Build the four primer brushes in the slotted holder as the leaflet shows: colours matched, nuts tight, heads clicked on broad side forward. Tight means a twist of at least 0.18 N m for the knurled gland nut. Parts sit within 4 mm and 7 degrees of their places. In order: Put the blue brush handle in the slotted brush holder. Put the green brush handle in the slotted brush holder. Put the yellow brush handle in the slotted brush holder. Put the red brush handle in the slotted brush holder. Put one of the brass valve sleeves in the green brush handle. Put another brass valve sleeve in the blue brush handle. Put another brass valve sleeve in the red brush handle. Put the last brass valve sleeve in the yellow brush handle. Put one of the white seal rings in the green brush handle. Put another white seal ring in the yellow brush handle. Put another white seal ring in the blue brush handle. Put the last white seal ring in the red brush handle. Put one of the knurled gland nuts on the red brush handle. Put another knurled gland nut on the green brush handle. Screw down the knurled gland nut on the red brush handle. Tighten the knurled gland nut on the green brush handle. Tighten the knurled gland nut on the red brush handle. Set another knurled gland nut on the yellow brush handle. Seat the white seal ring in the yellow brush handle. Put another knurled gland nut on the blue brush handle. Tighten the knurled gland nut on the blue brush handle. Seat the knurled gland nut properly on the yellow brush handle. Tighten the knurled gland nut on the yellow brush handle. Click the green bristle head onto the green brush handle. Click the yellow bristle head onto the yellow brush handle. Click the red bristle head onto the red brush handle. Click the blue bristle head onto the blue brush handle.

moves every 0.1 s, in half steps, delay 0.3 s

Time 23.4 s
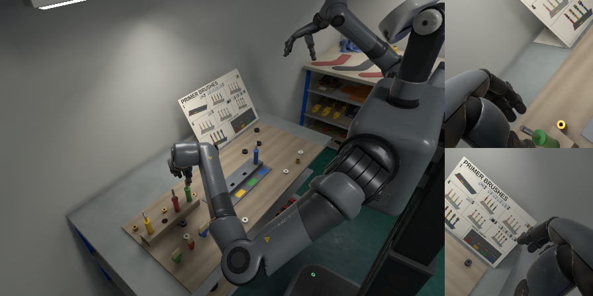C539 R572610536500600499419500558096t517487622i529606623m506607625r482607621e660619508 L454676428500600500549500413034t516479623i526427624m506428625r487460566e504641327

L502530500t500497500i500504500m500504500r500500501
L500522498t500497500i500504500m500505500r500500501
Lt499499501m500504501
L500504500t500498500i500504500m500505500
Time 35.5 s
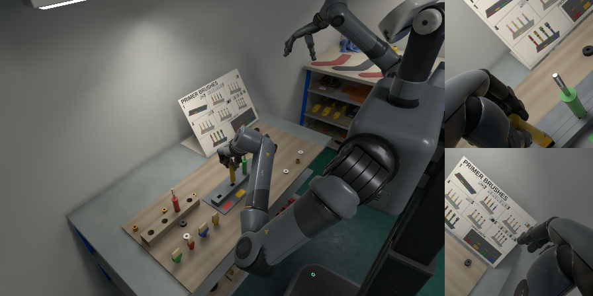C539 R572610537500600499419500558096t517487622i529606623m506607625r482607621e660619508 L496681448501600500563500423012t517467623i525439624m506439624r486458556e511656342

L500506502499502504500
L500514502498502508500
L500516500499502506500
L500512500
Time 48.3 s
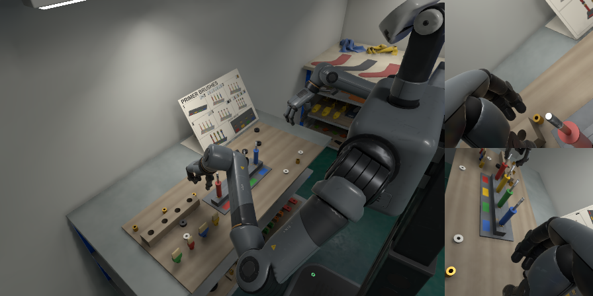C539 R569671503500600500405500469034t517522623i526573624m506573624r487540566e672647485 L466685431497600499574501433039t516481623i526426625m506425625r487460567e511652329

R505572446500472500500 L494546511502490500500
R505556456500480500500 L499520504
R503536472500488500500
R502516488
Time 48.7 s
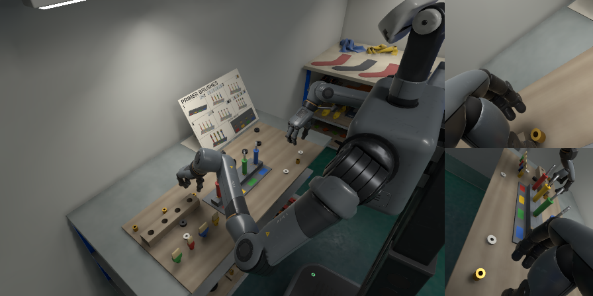C539 R570689492500600500416500445039t517519624i526575625m506575624r487540567e673648482 L457699439500600499585499447039t517481623i526425625m506425625r487460567e511656342

hold
hold
hold
hold
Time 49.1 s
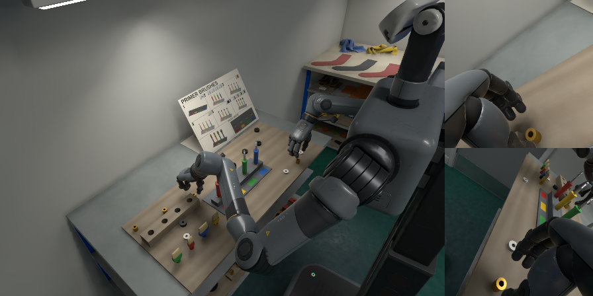C539 R571698486500600500422500437039t517519624i526575625m506575624r487540567e673649481 L457701440500600500586500448039t517481623i526425625m506425625r487460567e511657343

L500516498t500497500i500502500m500503500
L501530496500498500500t500495500i500504500m500505500
L501532496i500504500m500505500
L500528498t500495500i500505500m500505500
L500522498t500496500i500504500m500505500
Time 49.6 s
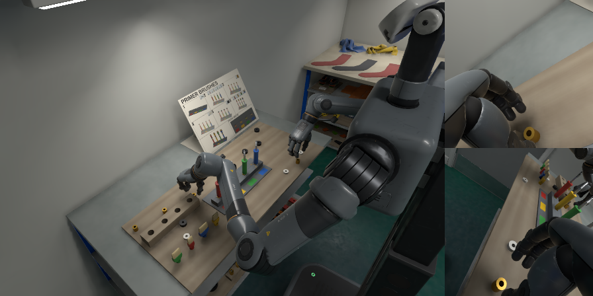C539 R571698486500600500422500437039t517519624i526575625m506575624r487540567e673649481 L457705439500600500586500449035t517479624i526427625m506428625r487460567e512658343

L500516500t500496500i500504500m500505500
L500510500t500496500i500505500m500505500
Lt500496500m500505500
Lt500496500i500505500m500505500
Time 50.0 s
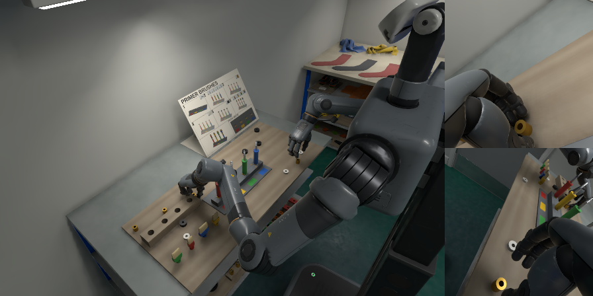C539 R571698486500600500422500437039t517519624i526575625m506575624r487540567e673649481 L457710439500600500586500449024t517474624i525432625m506434625r487460567e513659343

R498500500 Lt500495500i500505500m500505500
Lt500495500i500505500m500503500
L500498500t500495500i500505500m500500499
L500484500500502500500t500495500i500505500
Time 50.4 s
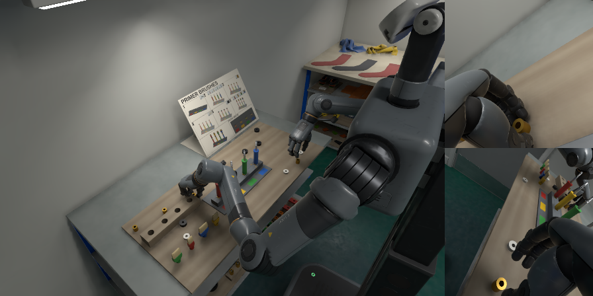C539 R571698486500600500422500437039t517519624i526575625m506575624r487540567e673649481 L457710439500600500586500449016t517471624i525437625m506438625r487460567e514659344

L500464500t501497499i500502499m500504499
L502436500500506500500t501491497i500504498m500507498r500500498
L506414501500510500500t502485494i499507497m500509497r500500497
L510398502500514500500t502485494
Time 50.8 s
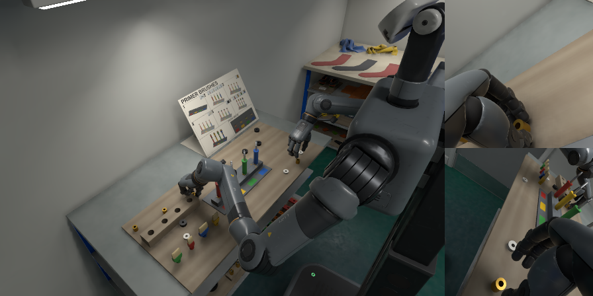C539 R571698486500600500422500437039t517519624i526575625m506575624r487540567e673649481 L457706439500600500586500448011t516467624i525441625m506439624r487460567e513658343

L515394505500518500500t502485495i499508497r500500497e469464492
L524392511500520500500m500508497r500500497e468462498
L535396517498520500500
L550406524498522498500r500500497
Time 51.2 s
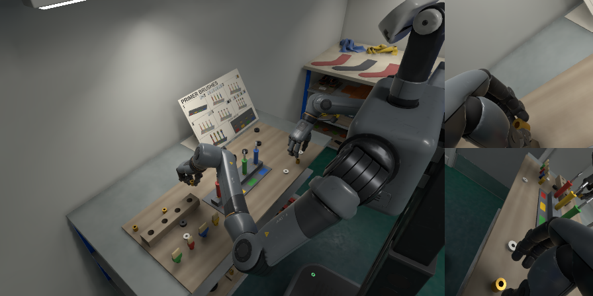C539 R571698486500600500422500437039t517519624i526575625m506575624r487540567e673649481 L458689440500600500581500442008t517465623i525441625m506441624r487460564e509655341

L563418531500522498500
L578440538500522500500
L591462544500522500500t501488496i499507498m500506497r500499497
L599486546500520500500t501490497i500505498m500505498
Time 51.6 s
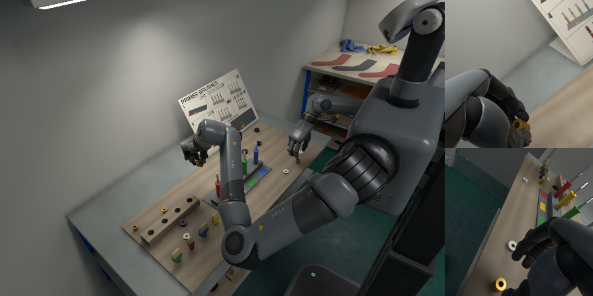C539 R571698486500600500422500437039t517519624i526575625m506575624r487540567e673649481 L467667444500600500571500429008t517466623i525441624m506442624r487460561e504648342

L599506546500520500500t501489497i500506498m500506498
L599518546498518498500t501487496i499507498m500507497r500499499
L595522543500516498500t501488497i500506498m500506497
L579524534500512500500t501489497r500499499
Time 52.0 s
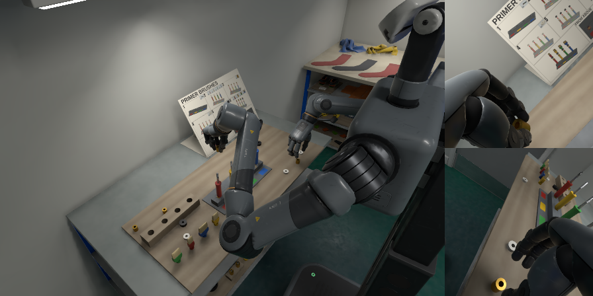C539 R571698486500600500422500437039t517519624i526575625m506575624r487540567e673649481 L487661454499600500559500419008t517466623i525441624m506441624r487459558e502648349

L561520522500508500500t502488496i499507498r500499499
L535510511t502486495m500507497
L510504502500502498500t501490497i500505499m500505498
hold
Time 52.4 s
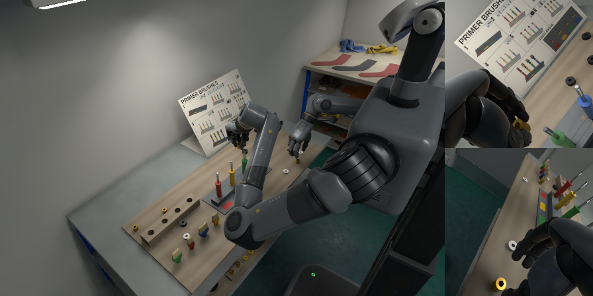C539 R571698486500600500422500437039t517519624i526575625m506575624r487540567e673649481 L507666463500600500550500413008t516466623i525442624m506442624r487458557e505652359

L498500500
hold
hold
L502508500505500505500e500500492
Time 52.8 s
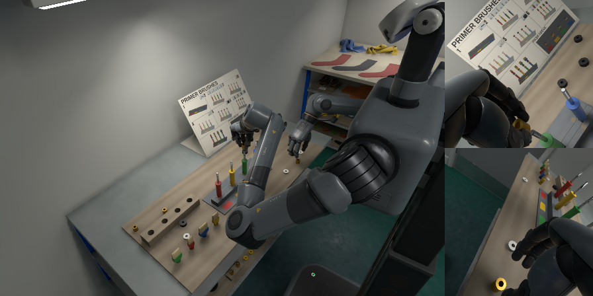C539 R571698486500600500422500437039t517519624i526575625m506575624r487540567e673649481 L508667463500600500549499413008t517466623i525441625m506441624r486457556e506652359

L504516501506500509500e501504486
L504518499505500507500e504506489
L502512500
L500512500
L500512500
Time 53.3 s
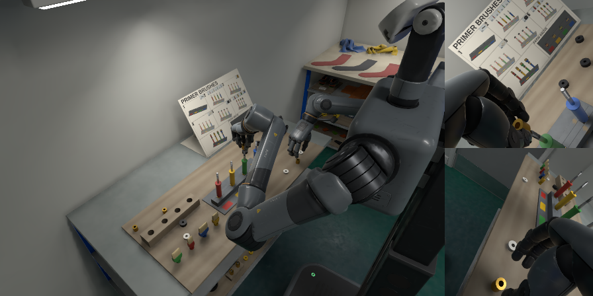C539 R571698486500600500422500437039t517519624i526575625m506575624r487540567e673649481 L509669463497600502549503413008t517466623i525441625m506441624r486457556e506653358

L500512500
L500512500
hold
hold
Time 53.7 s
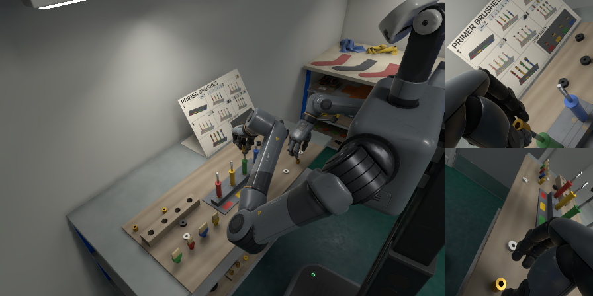C539 R571698486500600500422500437039t517519624i526575625m506575624r487540567e673649481 L509672464496600503549505413008t517466623i525441625m506441624r486457556e507654356

hold
R506520501t500505500i500495500m500495500 L500522500
R508540502498498502500 L500542500t501493498i500504498m500504498
R506546501t500505500 L500548500t500497499i500501499m500501499
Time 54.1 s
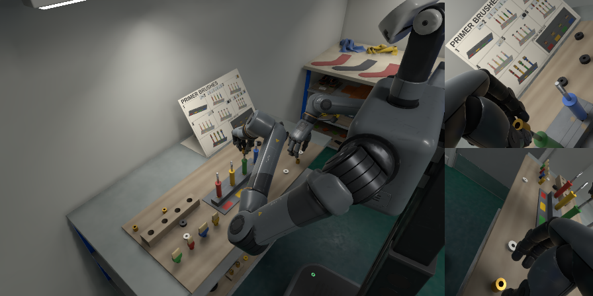C539 R571698486500600500422500437039t517519624i526575625m506575624r487540567e673649481 L509673464496600503549505413008t517466623i525441625m506441624r486457556e507654356

R502540500500500500500t500503500i500499500m500499500 L500542500t500501500i500499500m500499500
R500530500t501508498i500497499m500497499r500500498 L500530500t500501500i500498500m500499500
R500522500t500504500i500495500m500496500r500500501 L500512500t500502500i500498500m500498500
Rt500503500m500496500r500500501 Lt500502500i500498500m500497500
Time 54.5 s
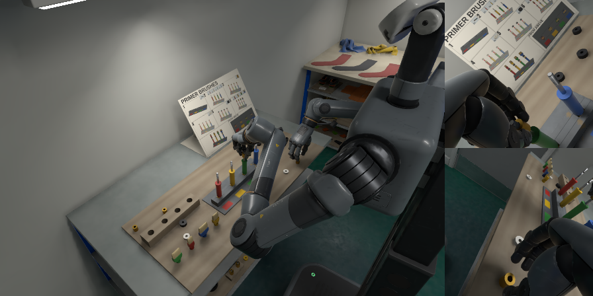C539 R572706486500600499423499437029t517524624i526570625m506570624r487540567e673651479 L509681464496600503549505413009t516467623i525441624m506441624r486457556e509657354

Rt499501501m500496501r500500501 L500498498t500506500i501493500m500493500r500501502
Rt500502500i500496500m500496500 L500480500t500508500i501491500m500491500r500501505
Rt500503500i500495500m500495500 L498458500t500502500i500497500m500498500r500503506
Rt500504500m500495500 L492442498500498500500t500504500i500495500m500495500r500502506
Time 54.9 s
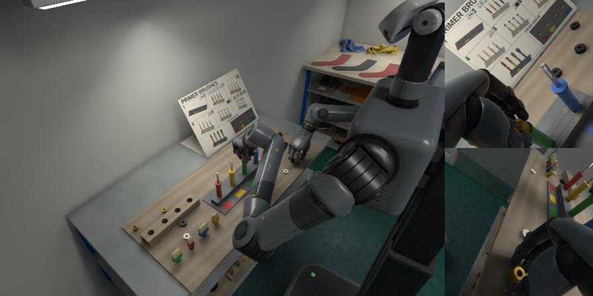C539 R572709486500600500423500437021t517528623i525566625m506566624r487540567e673651479 L509684464496600503549505413014t516469623i525438625m506438624r486457556e510657353

R500498498i500495500m500495500 L481438494500494500500t500506500i501494500m500493500r500501505
R500486498500502500500t500504500i500495500m500495500 L450450484500490498500r500500504e478476496
R494470499500504500500t500499500i500495500m500500499 L421468476500486498500
R469450494500512500500t500503499i500499499m500498499 L402486468500484498500m500499500
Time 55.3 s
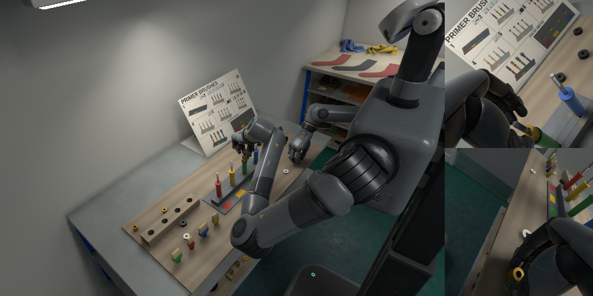C539 R572709486500600500423500437013t517532623i525561625m506561625r487540567e673651479 L508674463496600503550505413027t516475623i525431625m506432624r487460563e507654356

R443434491500522500500t501510497i500497498m500496498r500500498 L397500465498482498500r500500501
R427428488500528500500t501514496i500497498m500495498r500500497e452528515 L398510461498478500500
R419430486500534500500t501512497i500496499 L400516460500478500500
R417432486500538500500t501510497m500495498r500500497 L402522458500476500500
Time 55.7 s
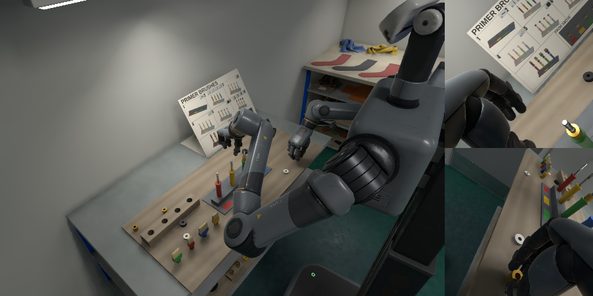C539 R569703485500600500420499440011t517531624i524558625m506560624r487540567e672651480 L493668459497600503557504418038t516480623i526426625m506425624r487460566e504651352

R419430488500538502500t501510497i500494498m500494498r500500497 L405526455500476498500
R419428488500538502500t501511496m500493497 L407528453500476498500
R421428486500538502500t501513496i499493498m500492497r500500497 L410528452500474500500
R419428488500536500500t501514496i499493498 L410532448500474500500e500492482
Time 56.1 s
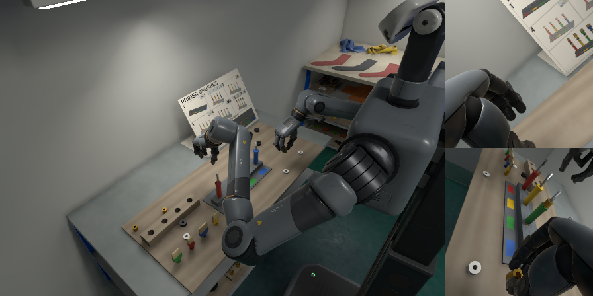C539 R550686482500600500406500465009t517534623i525559625m506559624r487540563e655659485 L469672448498600502572503431038t516481623i526426625m506426624r487460567e504649344

R421432488500532500500r500500497e390508519 L413534446500474500500
R433456489500524502500r500501497e411504509 L415536445500476500500
R451480492502514502500 L418538441498476500500
R474494497502506500500 L420538439498476500500
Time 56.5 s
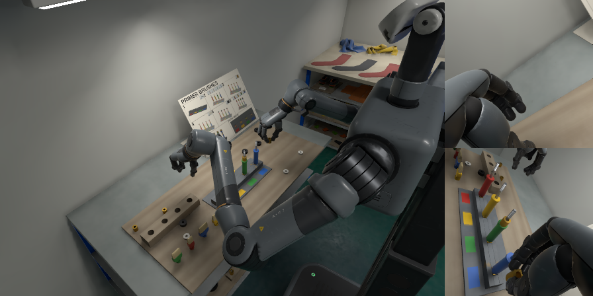C539 R532670480500600500400500492008t517534623i524558625m506559625r487540560e633662490 L449679437499600501584502446038t516481623i526426625m506426624r487460567e504648340

R494498499500502500500t501514495r500501499 L422538440500476500500
L423540438500478500500
R502500500500500502500 L425542438500480500500
L425544436500480500500
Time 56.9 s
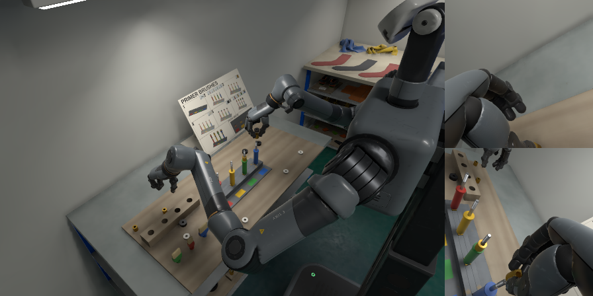C539 R523666478500600500400500501008t517534623i524558625m506559625r487541557e624662491 L431687424500600500592501462038t516481623i526426625m506426624r487460567e504647339

L428542439500482500500
L441536450500488502500
L457526461498492502500e492490511
L478514479
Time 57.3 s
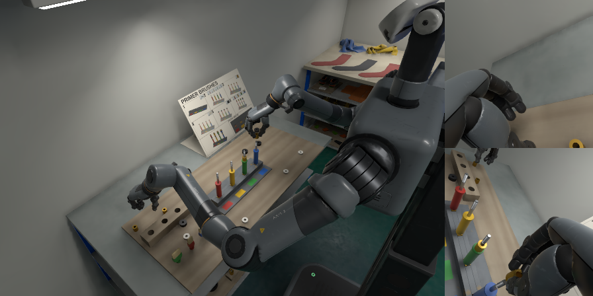C539 R523666478499600500400499501008t517534623i525558625m506559625r487542557e625662491 L414697410501600500597499476038t516481623i526426625m506426624r487460567e503647341

L493502495500498502500
L502500500
hold
R500500500
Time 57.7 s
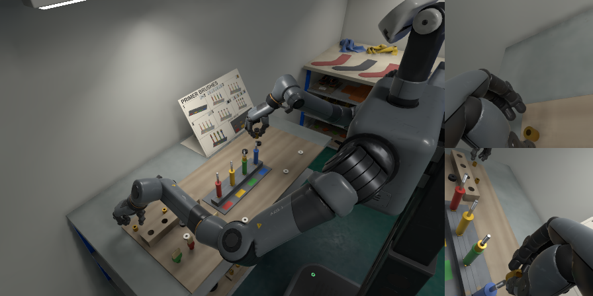C539 R523666478499600500400499501008t517534623i525558625m506559625r487542557e625662491 L406702403500600500598499481038t516481623i526426625m506426624r487460567e502646343

R500508500501500504500
R500516500505500507500
R502516500
R502512500
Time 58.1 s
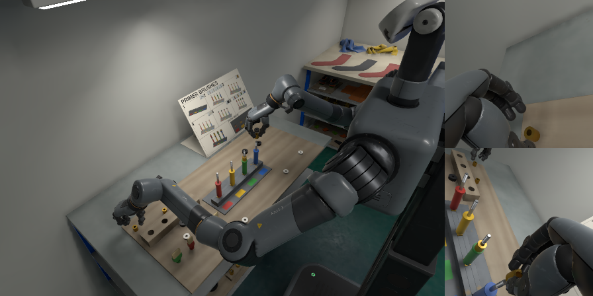C539 R523666478499600500400499501008t517534623i525558625m506559625r487542557e625662491 L407702403500600500598500482038t516481623i526426625m506426624r487460567e502646343

R500510500
R498512500
R500514500
R502512500 L500500500
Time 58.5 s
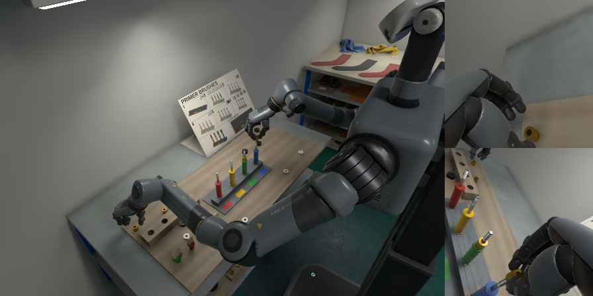C539 R523670479496600502400496501008t517534623i525558625m506559625r487542557e628663489 L407701403500600500598500482038t516481623i526426625m506426624r487460567e502646343

R502508500
hold
hold
hold
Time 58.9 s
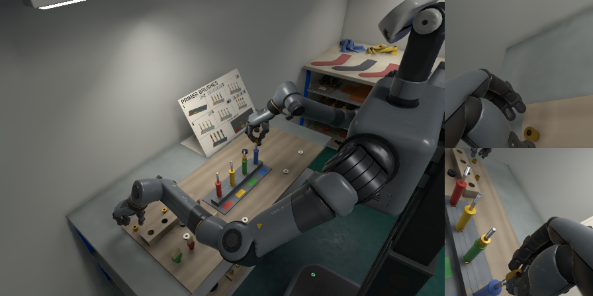C539 R523672479496600502400496501008t517534623i525558625m506559625r487542557e629663489 L407702403500600500598500482038t516481623i526426625m506426624r487460567e502646343

R500518500 L498514498t501495500i500505500m500505500
R500540500t501510497i500494498m500494497r500501500 L497528495
R500548500t500503499i500498499m500498499r500501500 L498532498
R500544500t500499500i500501500m500501500r500499500 L500524500t500496500i500501500
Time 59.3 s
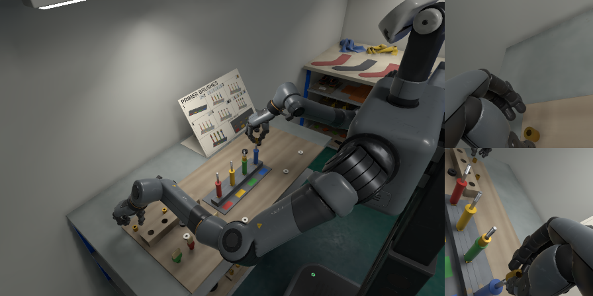C539 R523673479496600502400496501008t517534623i525558625m506559625r487542557e629663489 L406702403500600500598500482038t516481623i526426625m506426624r487460567e502646343

R500528500t500499500i500502500r500499500 L502520500t500499500i500502500m500502500
R500512500500500502500t500499500i500502500m500502500 L500516498t500497500i500504500m500505500
R500504498t500498500i500503500m500502500 L500510498t500496500i500505500
R500500498t500494500i501507500m500507500r500500502 L500502500i500505500m500505500
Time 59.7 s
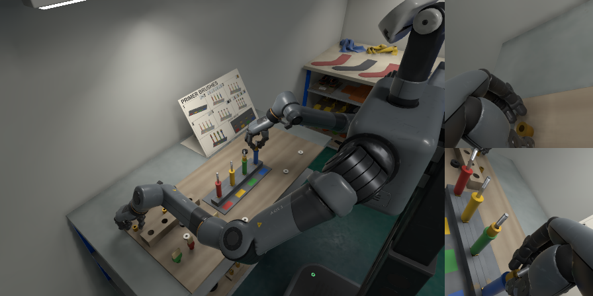C539 R523683479496600502400496501011t517532623i525559625m506560625r487542557e633665486 L406709402500600500598500482028t517475623i526431625m506431624r487460567e503647345

R500482500t500491500i501510500m500509500r500499505 Lt500496500i500505500m500505500
R502464500t500493500i501508500r500499505 Lt500496500i500505500m500505500
R504446503500502500500r500499506 Lt500496500i500505500m500505500
R506436511500506498500i500501500r500499505 L500498500t500496500i500505500m500505500
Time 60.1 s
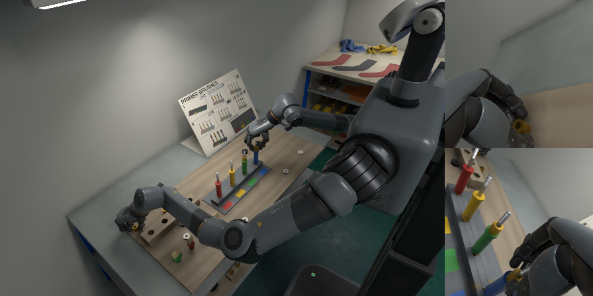C539 R523682478496600502400495501022t517527623i525566625m506566625r487541559e633665486 L406710402500600500598500482018t517471623i525436625m506437625r487460567e503648346

R517448530498508498500r500500504 L502488500t500501500i500505500m500503500
R530468553498512498500 L506472501500502500500t500495499i500502499m500502499
R546490568498518498500r500500501 L525454507500508500500t501489496i500503498m500504497r500500498
R554506576498520498500r500500501 L548440516500512500500t502484495i500504498m500505497r500500497
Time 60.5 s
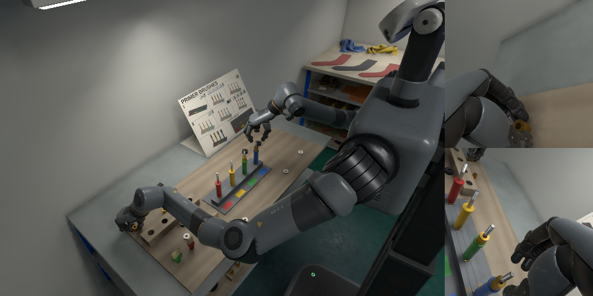C539 R524671480496600502400496504030t516523623i526570625m506570625r487540565e630663489 L406709402500600500598500482012t517469624i525441625m506441625r487460567e503648346

R561516575498520498500 L565436521500516500500t501488497m500504498
R561518571499520496500 L575438525500520498500t501489497i500506498m500505498r500500497
R552518555499516496500e544500484 L580442528500522498500t501488496i499508497m500506497r500500497e507488453
R537514538500510498500 L582444530500522498500t502487496m500507497e507486456
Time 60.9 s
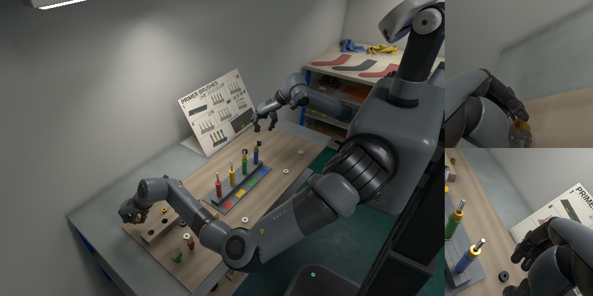C539 R536670497498600500402498519031t516523623i526570625m506570625r487540566e641661489 L415697405499600500596501474008t517466623i525440625m506441624r487460564e504647336

R520508520 L584448531500524498500r500500497
L584450529500526498500
L586452531500528498500
L587454534500526498500r500499498
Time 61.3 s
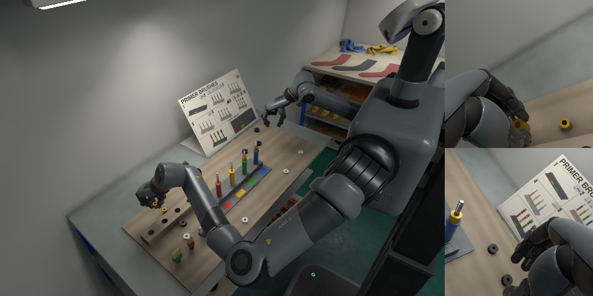C539 R544673506499600500404500527031t516523623i526570625m506570625r487540567e648661487 L430686411499600500592501460008t517466623i525441624m506442624r487460561e506645329

L587458534498526500500
L589462536498526498500
L590466538500524498500r500499498
L592470539500524498500
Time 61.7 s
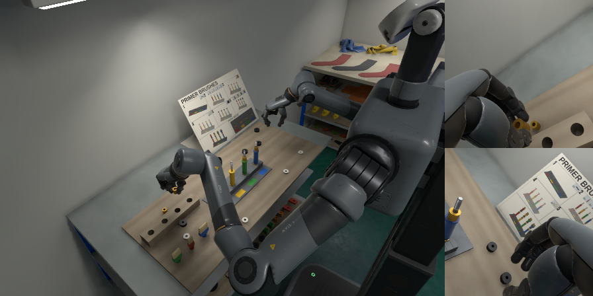C539 R545673506500600500404500527031t516523623i526570625m506570625r487540567e649661486 L451675419499600500581501441008t517466623i525441624m506442624r487459558e508643323

L592474539500522498500
L588478540500518500500
L573486533500514500500
L554492525500510498500
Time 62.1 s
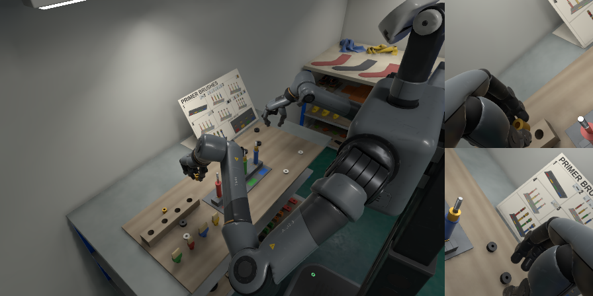C539 R545673506500600500404500527031t516523623i526570625m506570625r487540567e649661486 L471668427500600500569500428008t517466623i525441624m506442624r487458557e507643324

L528498514
L509500504
Le496492497
R500500500
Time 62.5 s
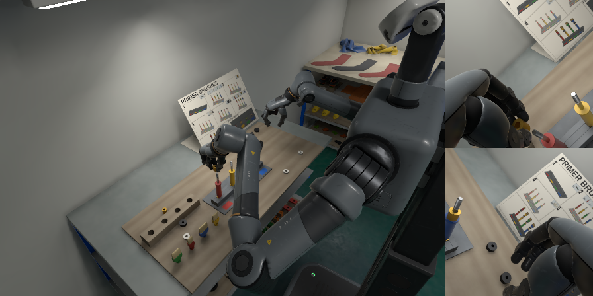C539 R545673507500600500404500527031t516523623i526570625m506570625r487540567e649661486 L483667433500600500564500423008t517466623i525441624m506442624r487458557e507645328

hold
hold
L498508502
L498518502
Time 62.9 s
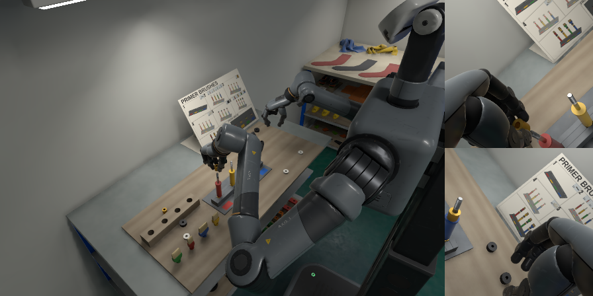C539 R545673507500600500404500527031t516523623i526570625m506570625r487540567e649661486 L483667433500600500564500423008t517466623i525441624m506442624r487458557e506644327

L498518500
L500512498
L502510500
L502512500
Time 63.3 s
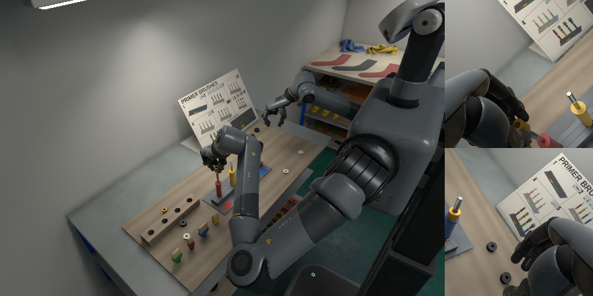C539 R545674507500600500404500527031t516523623i526570625m506570625r487540567e649661486 L483669433500600500564500423008t517466623i525441624m506442624r487458556e507645327

L500512500
L500512500
L500508500
hold
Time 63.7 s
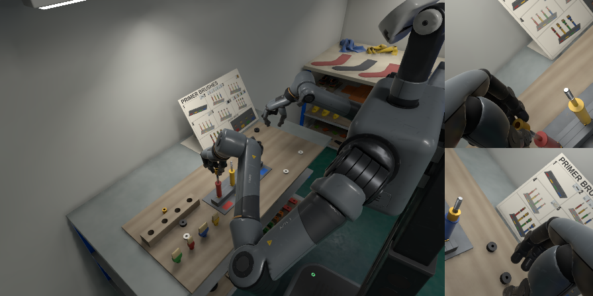C539 R545673507500600500404500527031t516523623i526570625m506570625r487540567e649661486 L483672433500600500564500423008t517466623i525441624m506442624r487458556e508646327

hold
L500520500
L500540500t502490497i500505498m500504498r500499500
L500548500t501497499i500502499m500501499
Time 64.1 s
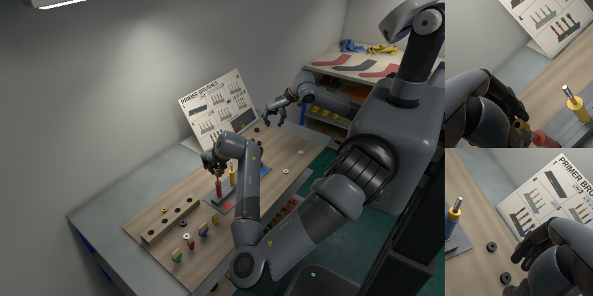C539 R545673507500600500404500527031t516523623i526570625m506570625r487540567e649661486 L483673433500600500564500423008t517466623i525441624m506442624r487458556e508646327

L500544500t500501500i500499500m500499500r500501500
L500530500t500501500i500499500m500499500r500501500
L500514500t500502500i500498500m500498500
Lt500502500i500498500m500497500
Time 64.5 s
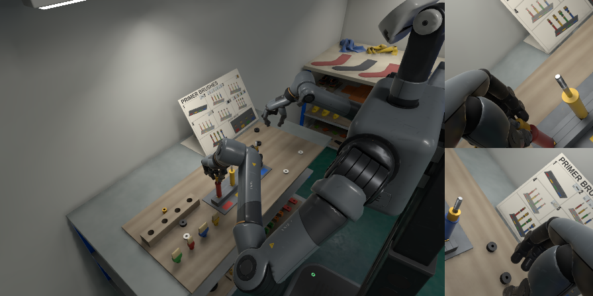C539 R545673507500600500404500527031t516523623i526570625m506570625r487540567e649661486 L483682433500600500564500423010t517467623i525440624m506441624r486458556e511649326

L500498498t500506500i501494500m500492500r500500502
L500480500t500508500i501492500m500488501r500501505
L498460500t500502500i500497500m500495500r500500506
L495450497500496500500t500505500i501494500m500495500r500501506
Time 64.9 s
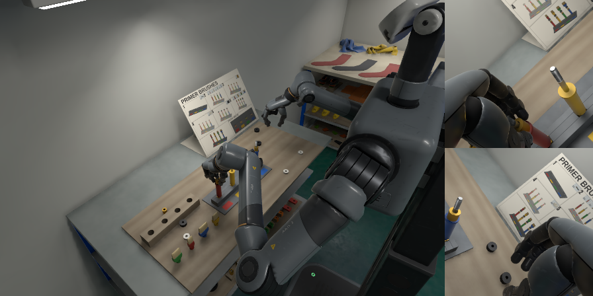C539 R545673507500600500404500527031t516523623i526570625m506570625r487540567e649661486 L483684433500600500564500423016t517470623i525437624m506438624r487459557e511649326

L487454491500490500500t500506500i501493500m500495500r500500505
L469478484500480500500r500501504
L453504479500470500500
L447520477498464500500
